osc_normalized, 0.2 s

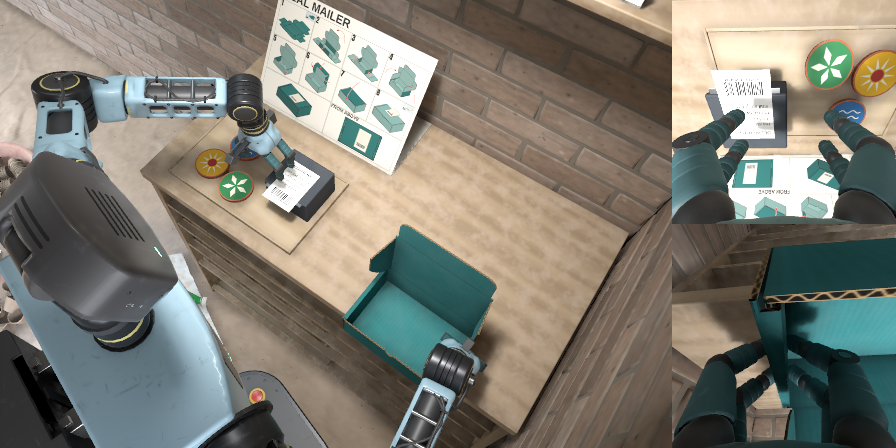R 491 -213 842, 42 9 -90, -19 98 1, 4, tips 19 -12 128, 19 8 128, -19 10 129, -19 -10 128. L 434 352 948, 11 2 -99, -25 97 -1, 80, tips 19 48 131, 19 -48 131, -19 -48 131, -19 47 131. Base. Camera 117 -311 1989, 28 38 -88, 79 -61 -1

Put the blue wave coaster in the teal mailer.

[0.036, 0.049, 0.000, 0.004, -0.007, 0.018, 1.00, 0.000, 0.000, 0.000, 0.000, 0.000, 0.000, 0.000, 0.000, 0.000, 0.000, 0.000, 0.000, 0.029, 0.247, -0.099, -0.010, 0.057, 0.004, -0.51, 0.000, 0.006, 0.000, 0.000, -0.011, 0.000, 0.000, 0.000, 0.000, 0.000, 0.011, 0.000, 0.000, 0.000, 0.000]
